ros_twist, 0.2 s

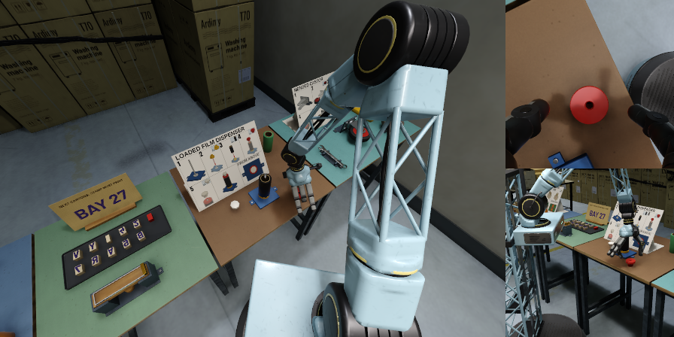R 581 77 877, 7 -25 -97, -97 -25 0, 97, tips 0 -62 176, 30 122 159, 0 58 178, -30 125 157. Camera 14 215 1709, 61 10 -79, 16 -99 0

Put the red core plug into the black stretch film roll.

twist: {linear: {x: -0.002, y: -0.002, z: -0.091}, angular: {x: 0.00, y: 0.00, z: 0.00}}
gripper: {position: 0.078}
thumb: {thumb_x: 0.000, thumb_y: 0.031, thumb_z: 0.000}
index: {index_x: 0.000, index_y: 0.000, index_z: 0.000}
middle: {middle_x: 0.000, middle_y: -0.034, middle_z: 0.000}
ring: {ring_x: 0.000, ring_y: 0.000, ring_z: 0.000}
